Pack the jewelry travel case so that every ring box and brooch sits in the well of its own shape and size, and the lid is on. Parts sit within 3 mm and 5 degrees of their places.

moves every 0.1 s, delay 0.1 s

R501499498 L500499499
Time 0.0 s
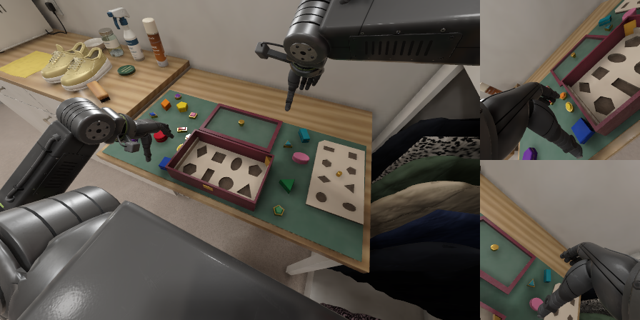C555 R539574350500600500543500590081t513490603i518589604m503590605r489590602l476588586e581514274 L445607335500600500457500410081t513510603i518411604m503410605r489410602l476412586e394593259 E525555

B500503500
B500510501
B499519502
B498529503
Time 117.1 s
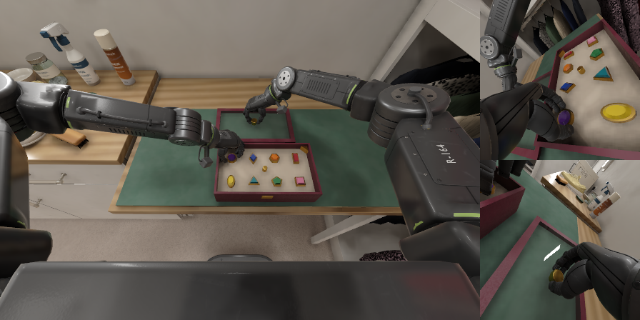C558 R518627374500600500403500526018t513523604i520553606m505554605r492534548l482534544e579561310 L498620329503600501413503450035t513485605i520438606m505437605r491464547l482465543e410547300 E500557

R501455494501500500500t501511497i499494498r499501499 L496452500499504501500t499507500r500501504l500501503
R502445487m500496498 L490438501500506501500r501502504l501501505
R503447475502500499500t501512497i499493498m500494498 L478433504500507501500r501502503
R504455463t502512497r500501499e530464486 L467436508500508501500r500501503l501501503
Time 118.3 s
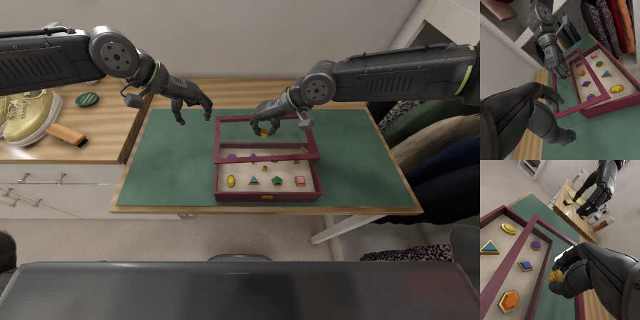C557 R523604333502600506404500526017t512523604i521552606m506554605r492536547l482535543e606532294 L475587336501600500406501465050t513492605i520430606m505429605r492466555l482467550e394535283 E500557

R505505451501499500500e520508484 L500500499
R504508463e517514489
R502508478e510513495
R501506489
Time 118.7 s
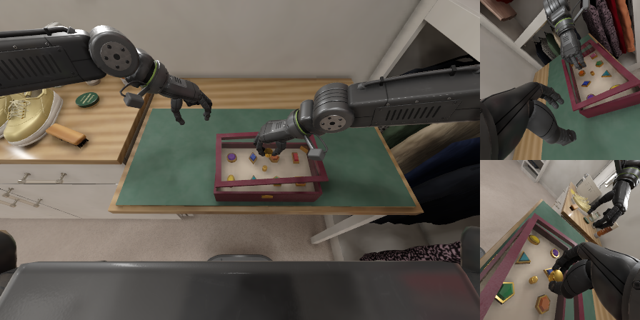C557 R524606320502600507403500526017t513523604i521552606m506554605r492536547l482535543e612535289 L475588336500600500406500465050t513492605i520430606m505429605r492466555l482467550e394535284 E500557

hold
hold
hold
hold
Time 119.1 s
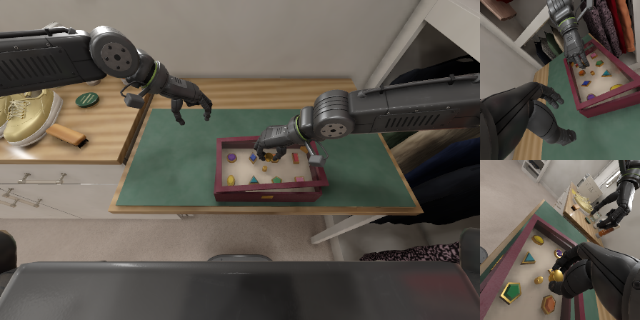C557 R524607319502600507403500526017t513523604i521552606m506554605r492536547l482535543e612536289 L475588336500600500406500465050t513492605i520430606m505429605r492466555l482467550e394535284 E500557

R500502498502504499500
R499504498504506500500
R498506497504505500500
R496506498
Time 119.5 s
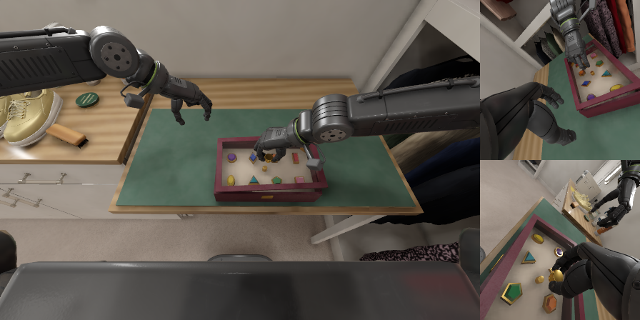C557 R524609319503599510405500530017t513523604i521552606m506554605r492536547l482535543e612538289 L475588336500600500406500465050t513492605i520430606m505429605r492466555l482467550e394535284 E500557

R496505498501501501500
R497503498
R498502498500500502500
R500502496500500502500
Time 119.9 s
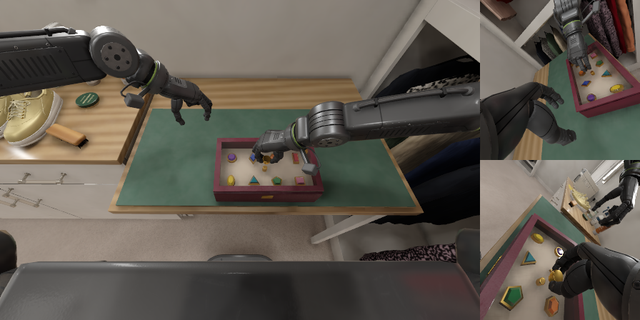C557 R523610319502599510405498531017t512523604i521552605m506554605r492536547l482535543e612539290 L475588336500600500406500465050t513492605i520430606m505429605r492466555l482467550e394535284 E500557

R500501495500500502500
R500501494499500501500t503513496m499495498
R500502496497500500500
R500503498495500500500e494495504
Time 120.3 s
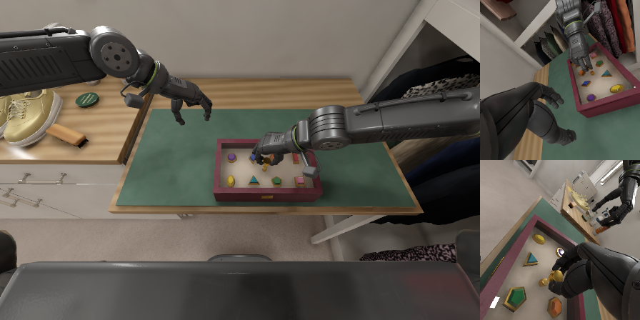C557 R523611318500600509405497531017t513523604i521552605m505554605r492536547l482535543e612540290 L475588336500600500406500465050t513492605i520430606m505429605r492466555l482467550e394535284 E500557

R500503501495500500500
R501503501496500500500
R501503501
R501502500
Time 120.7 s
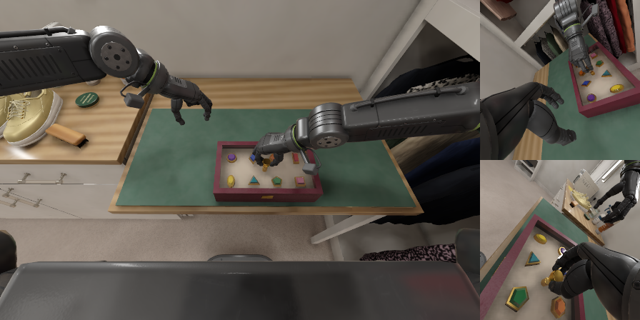C557 R523613318500600504405499531017t513523604i521552605m505553605r492536547l482535543e611539291 L475588336500600500406500465050t513492605i520430606m505429605r492466555l482467550e394535284 E500557

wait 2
R501502499t502509498i499495499m500496499
R501501499t500503500i500498500m500499500
R501500499t500499500i500501500m500501500
Rt500499500m500501500
R500499499t500498500i500502500m500502500
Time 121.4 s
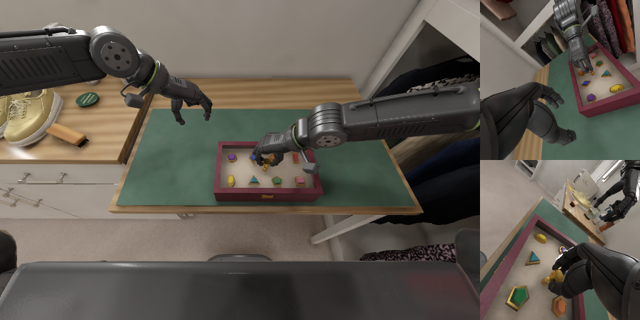C557 R524613318500600504405499531020t513522604i521554606m505555605r492536547l482535543e611539291 L475588336500600500406500465050t513492605i520430606m505429605r492466555l482467550e394535284 E500557

R500496499t500498500i500502500m500502500
R501485499t500496500i500506500m500504500r500499501l500500501
R504472499t500498500i499504500m500502500r500498502l500500502
R517460499t500494500i499508499m500506500r500499505l500498504
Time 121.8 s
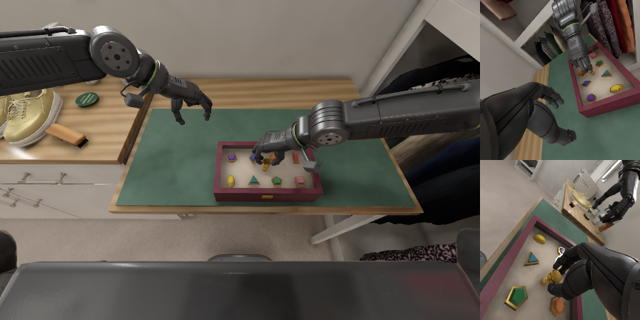C557 R524609318500600504405499531027t513519604i521559606m505558605r492535548l482535544e612537289 L475588336500600500406500465050t513492605i520430606m505429605r492466555l482467550e394535284 E500557

R532455499t500489500i499511499m500511500r500499504l500499502
R545462498i500511500m500511500l501498503
R550474498r500500502l501499503
R545487498l501499503e525512461
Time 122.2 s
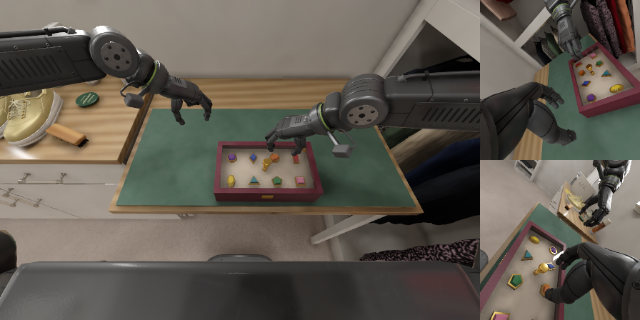C557 R537596319500600504405499531048t512509604i520570606m505570605r492534552l482533548e622536275 L475587336500600500406500465050t513492605i520430606m505429605r492466555l482467550e394535284 E500557

R536494499r500500502
R521498499r500500502
R510499499
Rr500500501
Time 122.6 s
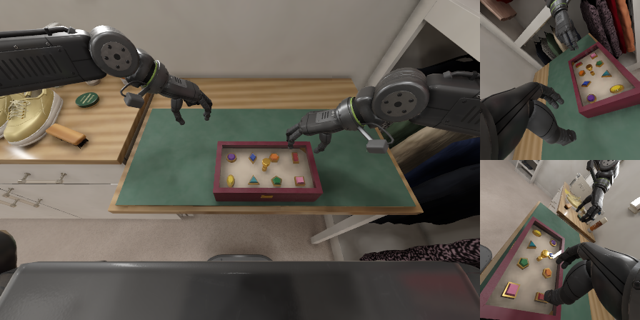C557 R546595319500600504405499531050t512508604i520571606m505570605r492534555l482532550e627539267 L475587336500600500406500465050t513492605i520430606m505429605r492466555l482467550e394535284 E500557

hold
hold
hold
hold
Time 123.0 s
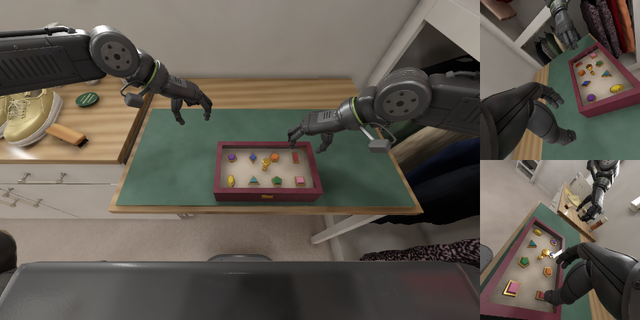C557 R546595319500600504405499531050t512508604i520571606m505570605r492534555l482532550e627539267 L475587336500600500406500465050t513492605i520430606m505429605r492466555l482467550e394535284 E500557

hold
hold
hold
hold
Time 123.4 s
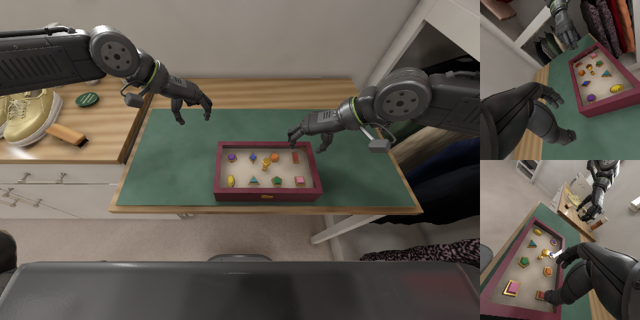C557 R546595319500600504405499531050t512508604i520571606m505570605r492534555l482532550e627539267 L475587336500600500406500465050t513492605i520430606m505429605r492466555l482467550e394535284 E500557

done
